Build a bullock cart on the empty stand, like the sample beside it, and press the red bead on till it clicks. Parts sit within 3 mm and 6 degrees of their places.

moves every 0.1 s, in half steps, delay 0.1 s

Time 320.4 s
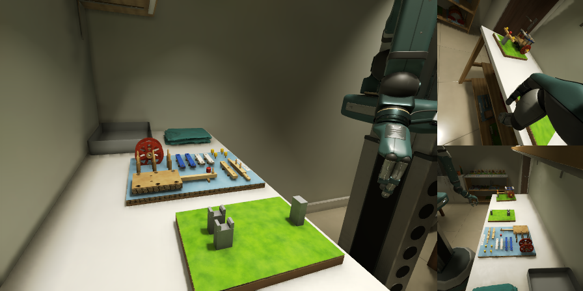C518 R588555354500600500446500416010t515529624i516565625m506544575e611417397

R501500499500500500500 B505500490
B511500476
R497500500 B518499461
R496500501 B523499449
B528498440
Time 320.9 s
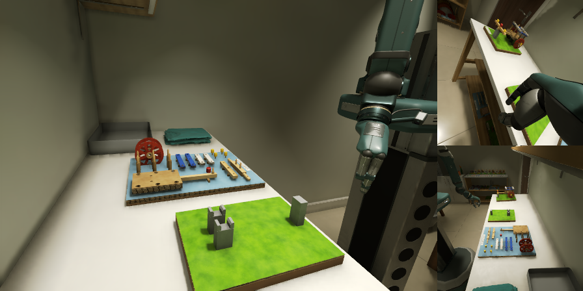C518 R573555360500600500438500421010t515529624i516565625m506544575e599417401

R499500501 B532498432
B535498426
B536498424
B536497423
B534497425
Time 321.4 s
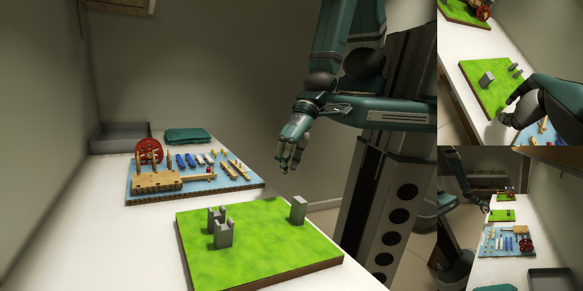C518 R539555380500600500421500438010t515529624i516565625m506544575e578417411

B531498433
B527498443
B523499452
B517499464
B511499478
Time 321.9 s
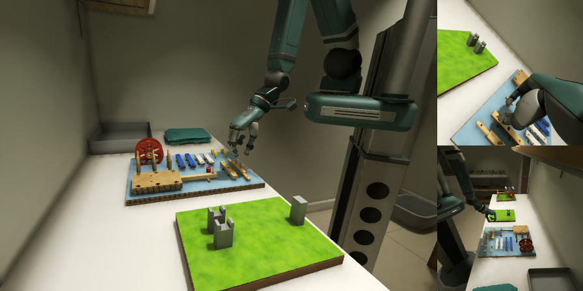C518 R514555405500600500410500457010t515529624i516565625m506544575e557417428

B504499489
R503498497 B500499491
B499499481
R501500501 B500500465
R498502504 B500500452
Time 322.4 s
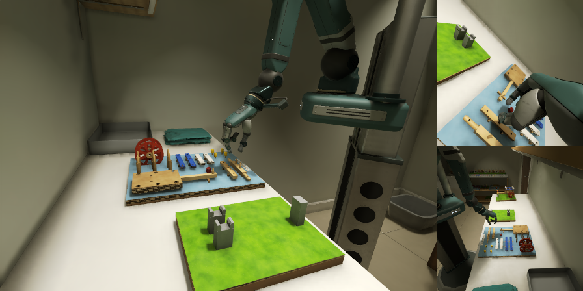C518 R510555413500600500407500464010t515529624i516565625m506544575e553417435

B499500442
B499500434
R501498501 B499500427
B499500423
B499500422
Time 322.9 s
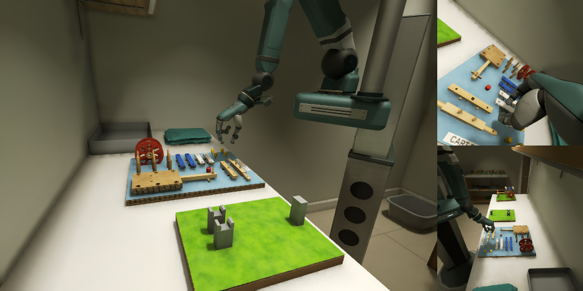C518 R506555437500600500401500485010t515529624i516565625m506544575e553417446

R500500500 B499499424
B499499427
B499499433
B499499441
B499499452
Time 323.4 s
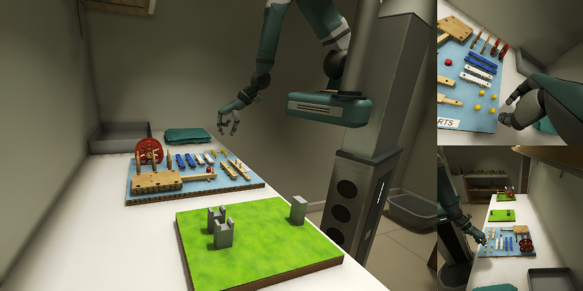C518 R507555465500600500401500512010t515529624i516565625m506544575e555417462

B499499464
R500500500 B499499477
R500500497
hold
hold
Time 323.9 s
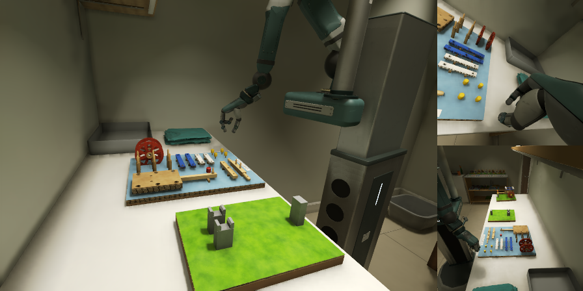C518 R510555474500600500402500521010t515529624i516565625m506544575e557417468

hold
hold
R499502490500496500500 B500500500
R498502474500492500500
R496504455500488500500
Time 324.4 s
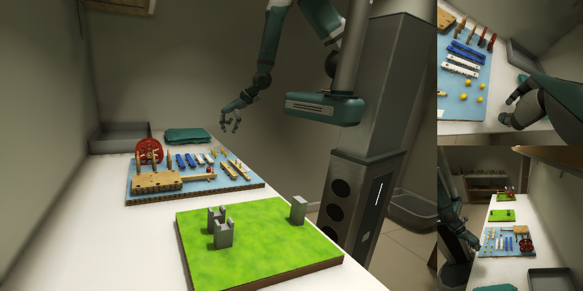C518 R509555473500600500402500519010t515529624i516565625m506544575e557417468

R496508436500482500500
R495512415500476500500
R498512397500470500500
R505512387500468500500
R514514385499468501500
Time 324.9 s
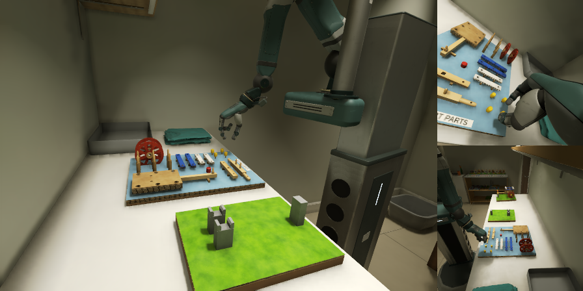C518 R509558453500600500400500498010t515529624i516565625m506544575e554418459

R522514388499468501500
R528514391500468500500
R527516405499472499500
R525520423499478499500
R518522451
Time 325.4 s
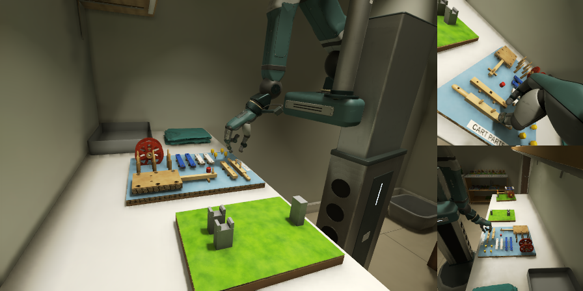C518 R515563426500600500405500470010t515529624i516565625m506544575e552423441

R510522475499494501500
R505516490
R502510496
hold
hold
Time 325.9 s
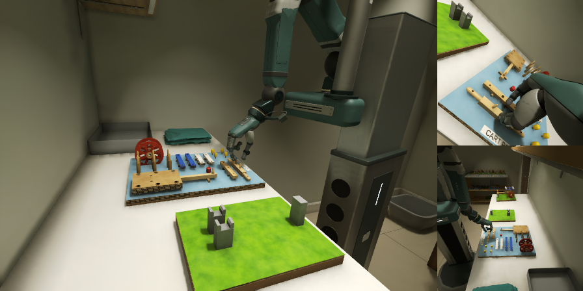C518 R516566423500600500405500467010t515529624i516565625m506544575e549426438

hold
R500512500
R500524500500500497500
R499530499
R500528500
R501520501
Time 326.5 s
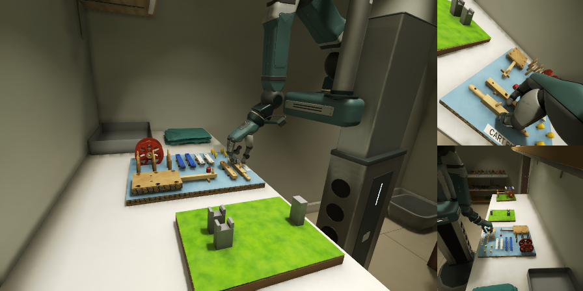C518 R516570422501600500405501468010t515529624i516565625m506544575e546430437

R500514500
R500510500
R500506500
hold
hold
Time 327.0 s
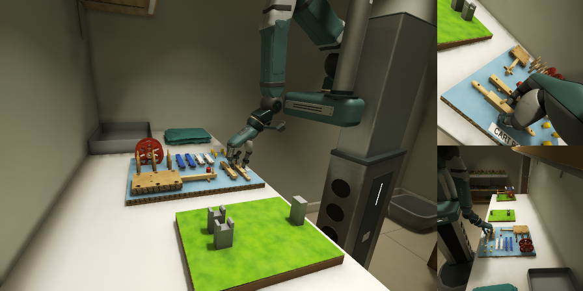C518 R516574422501600500405501468010t515529624i516565625m506544575e543433436

Rt500504500i500497500
hold
Rt500504500i500497500
Rt500503500i500497500
Rt500503500i500496500
Rt500501500i500499500
Rt500504499i500496499m500500498
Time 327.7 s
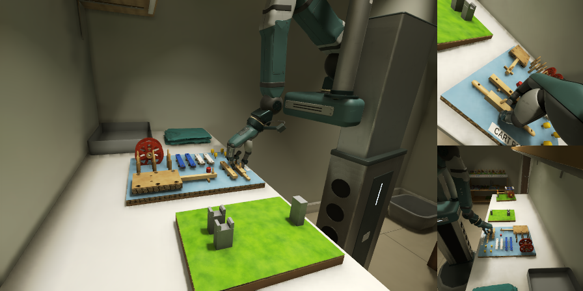C518 R516574422501600500405501468005t515533624i516562626m506544575e543433436

Rt500508497i501492497m500500497
Rm500500497
R500496500t501509498i502491498m500500497
R500492500t501509498i501492498m500500497
R500482500m500500497
R499472499m500500497
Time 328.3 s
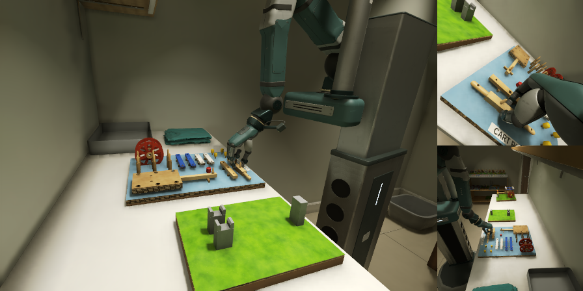C518 R516573422501600500405501468003t515534624i516561625m506544570e544432436

R488460490500498500500
R473454476500496500500m500500497
R450454454500492500500
R434458436500490500500m500500497
R427464426500490500500
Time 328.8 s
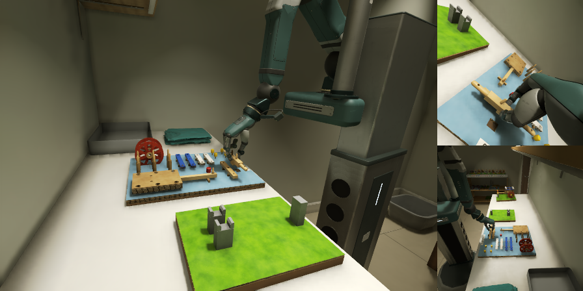C518 R510564417501600500406501465003t515534624i515561625m507544566e551424437

R427470420499490501500m500501497
R429474416499490501500
R432474413500490500500
R436474412500490500500
R440476414499490501500
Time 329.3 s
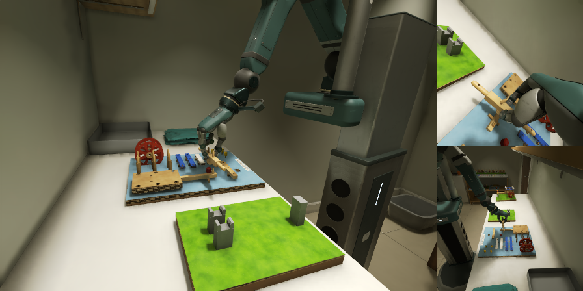C518 R489555394501600500411501455004t515534624i515561625m507545563e552427430

R453480424499490501500
R463484439499492501500
R475488458
R486492475499498501500
R494496487
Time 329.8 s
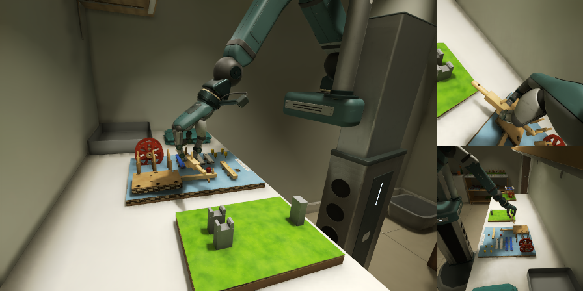C518 R479551379501600500413501450004t515534624i515561625m507545563e550431425

hold
hold
hold
B497500499
B489500495
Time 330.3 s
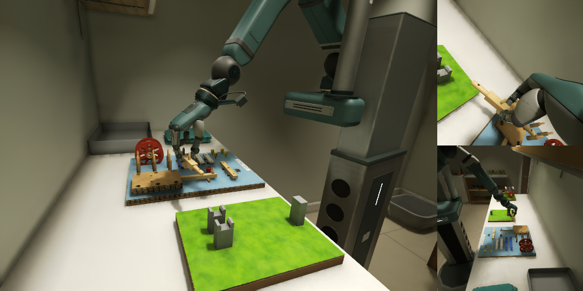C518 R478551377500600500414500449004t515534624i515561625m507545563e550431425

R501498499 B477500490
B465501484
B454501480
R501500501 B445501477
R500500500 B439501476
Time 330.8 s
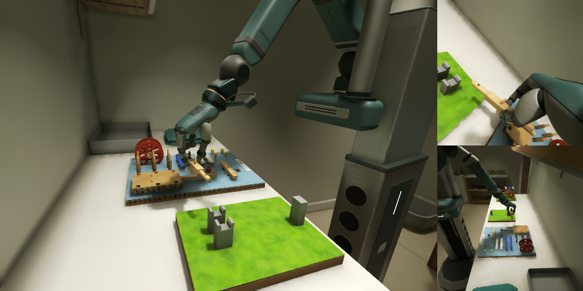C518 R483551369500600499412500453004t515534624i515561625m507545563e556431415

B434502473
B432502472
B433502474
B437502476
B443501478
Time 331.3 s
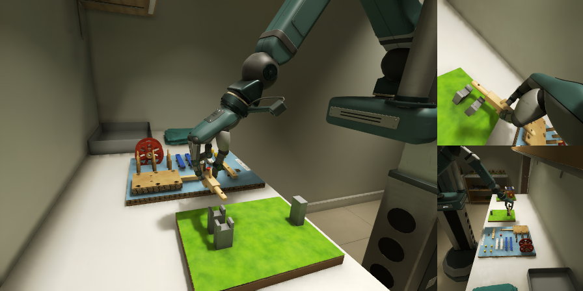C518 R493551352500600500407500462004t515534624i515561625m507545563e570431391

B450501481
B459501485
B470501488
B483501494
hold
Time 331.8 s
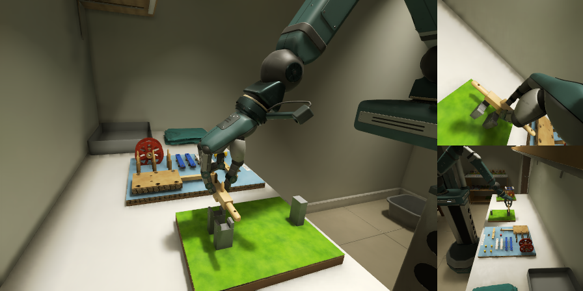C518 R499551340500600500405500468004t515534624i515561625m507545563e579431372

hold
hold
hold
hold
hold
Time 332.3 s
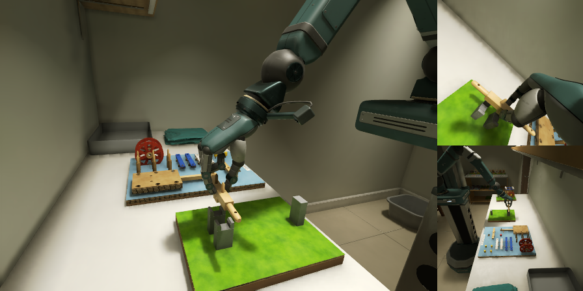C518 R499551340500600500405500468004t515534624i515561625m507545563e579431372

hold
R503502494 B500500500
R506506489497500500500
R506512489
R505514490
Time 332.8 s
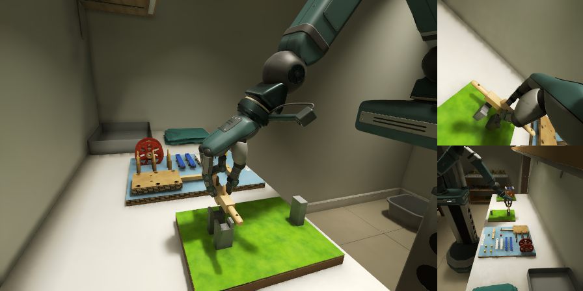C518 R499551338500600499405500468004t515534624i515561625m507545563e579431371

R503512494
R501508499
hold
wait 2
R500502500
R499504501500500497500
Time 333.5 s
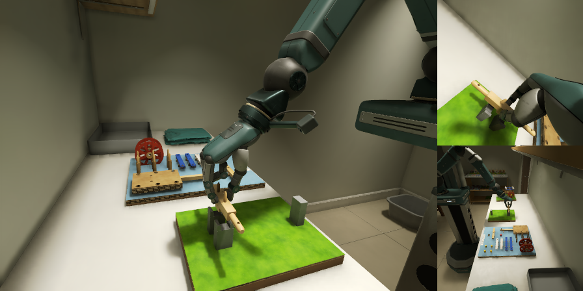C518 R500554337500600498405500468004t515534624i515561625m507545563e578433370

R499506501
R500508503
R501512501500500500500
R501512501
R500512500
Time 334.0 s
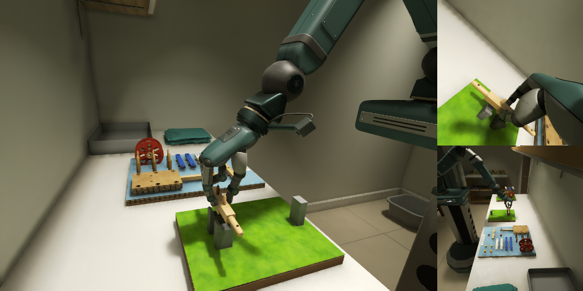C518 R499556338501600499405501468004t515534624i515561625m507545563e576435370

R500510500
R500510500
R500512500
R500512500
R503512500
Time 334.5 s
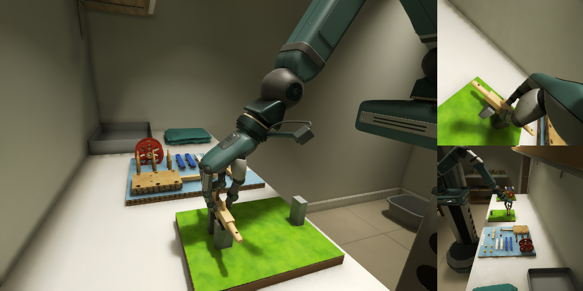C518 R499559338501600499405501468004t515534624i515561625m507545563e575436369

R503510500
R500510500
R500512500
hold
hold
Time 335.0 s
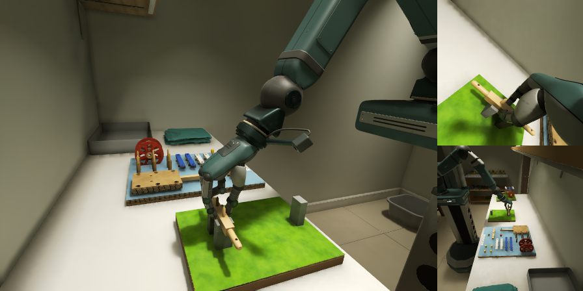C518 R500562338502600499405501468004t515534624i515561625m507545563e574438369

hold
Rt501505499i501495499
Rt500501500i500499500
Rt500498500i500502500
Rt500496500i500504500
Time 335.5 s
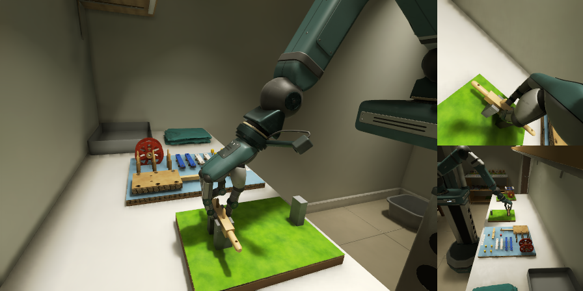C518 R500562338501600499405501468005t515533625i515561626m507545563e574438369

hold
Rt500497500m500500501
Rt500498500m500499505
Rm500499504
R500496500m500499507
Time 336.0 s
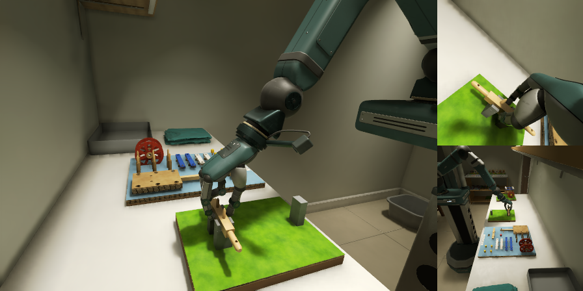C518 R500562338501600499405501468011t515529624i516565626m507545564e574438369

R500486500m500500504
R499472501m500501504
R491458502m500500502
R474454504500502500500m499500502
R446462509501504501500m499500502
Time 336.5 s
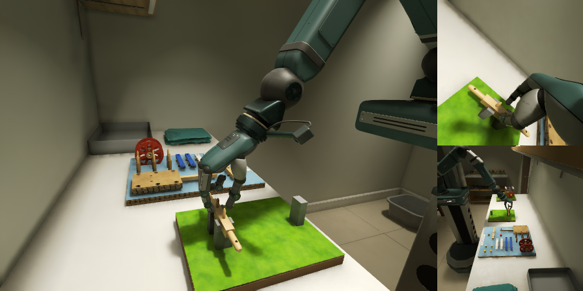C518 R499557338501600499405501468011t515529624i516565626m507544571e576435370

R423480513501504501500m500500502
R413504517501506501500
R421522518501506501500m500500501
R441532516
R463532512
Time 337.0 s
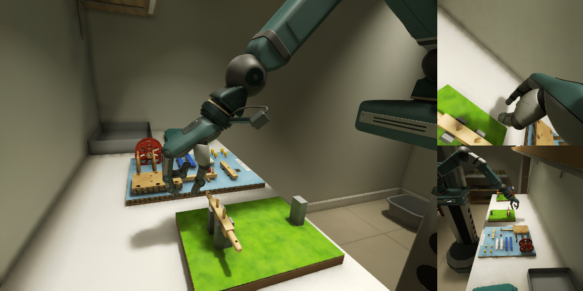C518 R479555341501600500404501472011t515529624i516565626m506544574e568445372

R481528506500502503500
R491520502
hold
hold
hold
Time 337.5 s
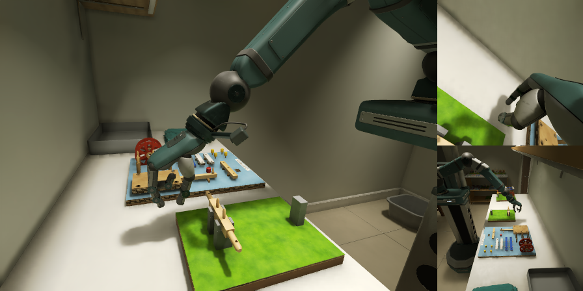C518 R475560343500600500404500473011t515529624i516565626m506544574e566450372

Rt500498500i499503500m500500501
Rt500485502i499518500m499503510
Rt499464499i499536496m498521531
Rt499448489i502552485m498561538
Rt500452482i503542484m499574524
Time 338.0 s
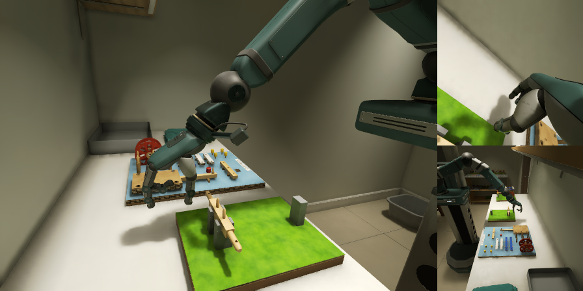C518 R475560343500600500404500473074t514495624i515602622m504566607e566450372

Rt499470484i504524488m500564501
Rt501486489i505512492
hold
hold
B502500500
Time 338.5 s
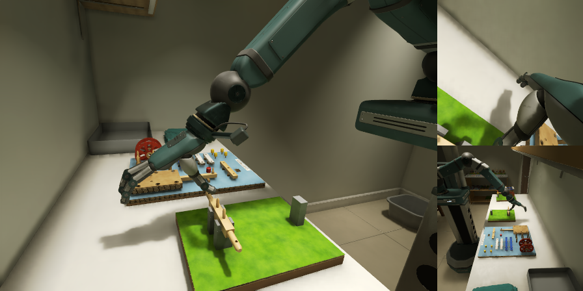C518 R475560343500600500404500473096t515464607i521629607m504630608e566450372

B510500501
R501500501 B523500503
B536500505
B548500505
B556500506
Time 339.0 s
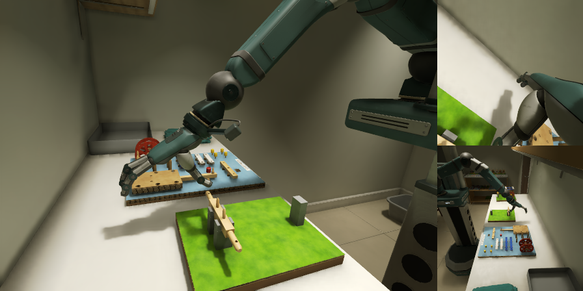C518 R471560354500600500404500472096t515464606i521629607m504630608e561450384

B562500508
B565501509
B566501509
B564500507
B558500506
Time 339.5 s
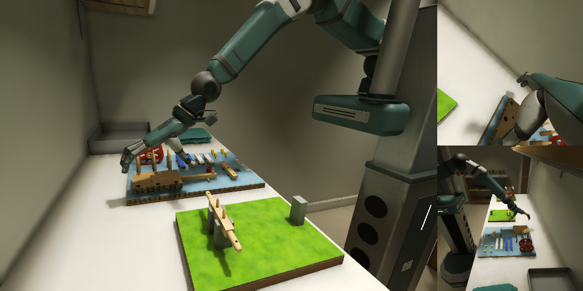C518 R460560380500600500405500469096t515464606i521629607m504630608e550450413

B551500507
B541500506
B530500504
B517500503
hold
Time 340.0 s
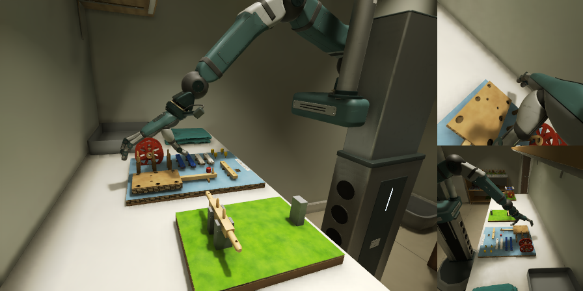C518 R453560396500600499405500468096t515464606i521629607m504630608e542450430

hold
hold
hold
hold
hold
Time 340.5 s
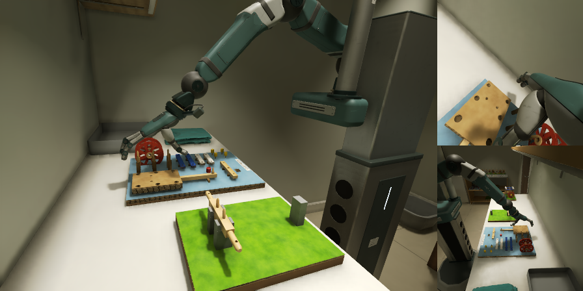C518 R453560395500600500405500468096t515464606i521629607m504630608e542450430

hold
R502506496t500501501i500499501
R503512492t500504503i500498502m500499501
R503514492499500499500t500501501i500500501m500500501
R503514494t500503502i500498501m500499501
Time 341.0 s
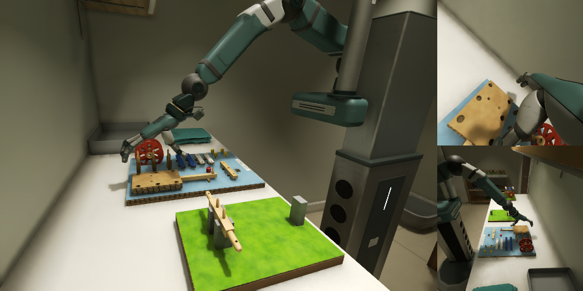C518 R454562394500600499405500468096t515466608i521628608m504629609e542451429

R501512499t500499500i499500500m500501500
R500508500t500501501i500498501m500499500
R500504500t500504503i500497502m500498501
Rt500500499i500501499m500499500
Rt500501501i500500501m500499501
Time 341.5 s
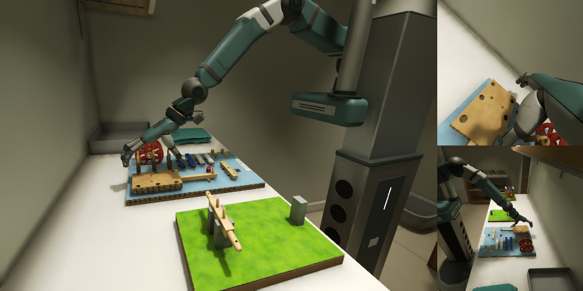C518 R454565394500600499405500468096t515468609i521627609m504628610e541452429

Rt500503502i500498501m500498501
R500500500t500505503i500496502
R500508500t500498499i500501500m500500501
R500518500i500502499
R500528500
R500534500
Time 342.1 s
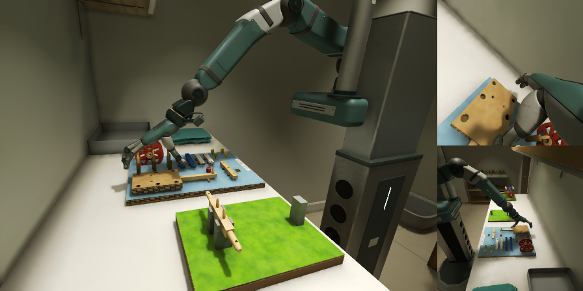C518 R454567394500600499405500468096t515468610i521626610m504628611e540455428

R501534501t500499499
R500524500
R501516501
R500510500
R500506500
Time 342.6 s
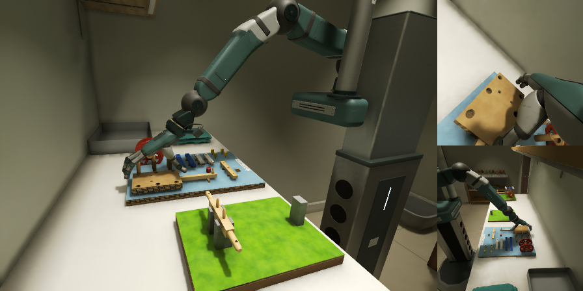C518 R454574394500600499405500468096t515466609i521626609m504628611e539459428

R500506500
hold
hold
hold
Rt500505504i500497503m500494504
hold
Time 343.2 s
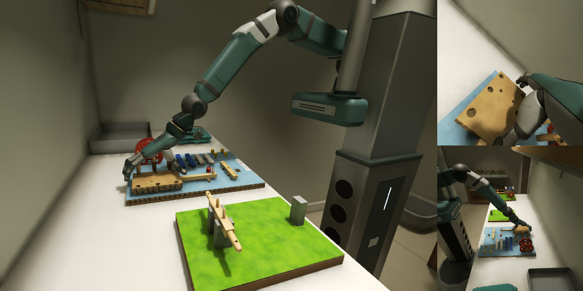C518 R454575394500600499405500468096t515466609i521626609m504628611e539460428

Rt500504504i500496504m500495504
Rt500502502i500495504m500496504
Rt500502501i500495504m500496504
Ri500494504m500495504
Rt500497498i500496503m500494504
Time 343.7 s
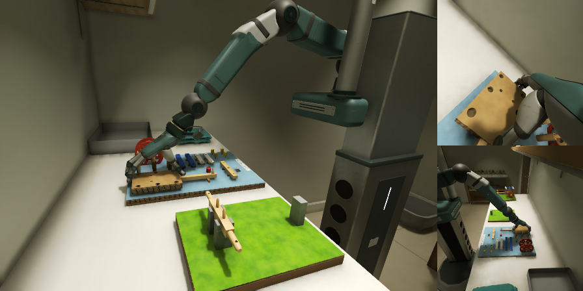C518 R454575394500600499405500468096t515472613i521620615m504620618e539460428

R501500501i500499500m500498500
Rt500502502i500497501
Rt500507504i500494502m500497500
Rt500511505i500492503m500496501
Rt500508504m500495501
Rt500509504i500490504m500493502
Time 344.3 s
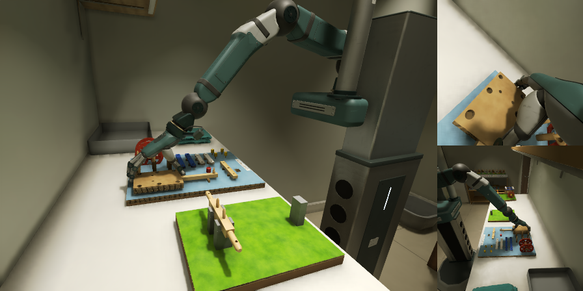C518 R454575394500600499405500468096t515474615i521616617m504616619e539460428

Rm500493503
R500498500499500501500t499507503
Ri500491504m500493502
R500496500
R500494500
R501492501
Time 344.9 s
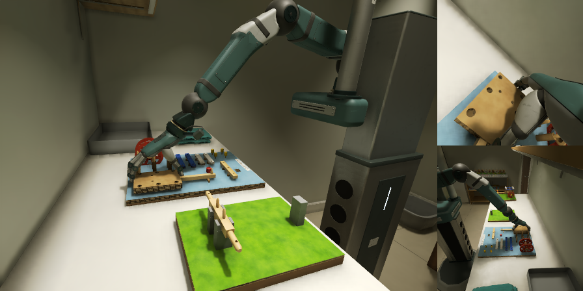C518 R454574394500600499405499468096t515478617i521614619m504614621e539459428

R501488501t499503501i500491504
R500480500
R500472500500500500500
R504462504
R511452512500502500500
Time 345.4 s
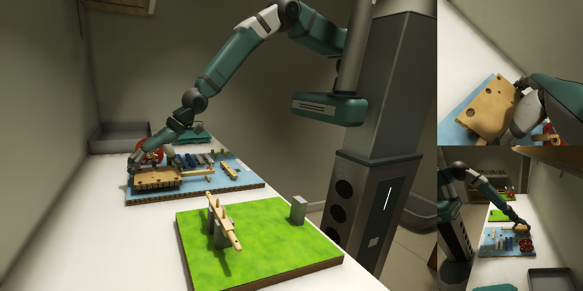C518 R454570394500600499405499468096t515478617i522613620m504613621e540456428

R522442524
R535440538500504500500
R546446550500506500500t499501500i499493502
R553454558500506500500
R551464556501506499500
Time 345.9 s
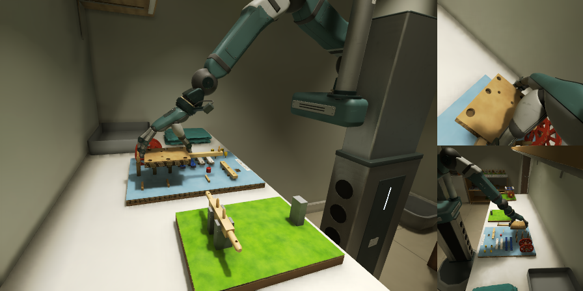C518 R462555403499600499404499471096t515478617i521612620m504612621e548437434

R545474546500506497500
R534482534
R522488524500502500500
R513492515500502500500
hold
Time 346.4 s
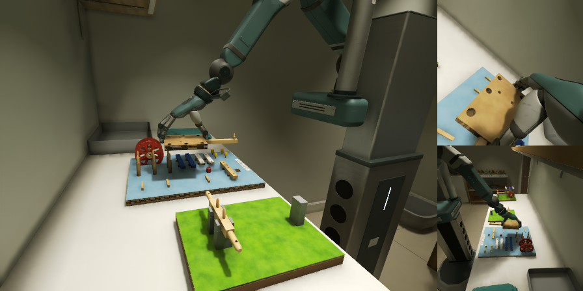C518 R472550412499600499403499475096t515478617i521612620m504612621e554429439

hold
Rm501495501
hold
B497500501
B487500502
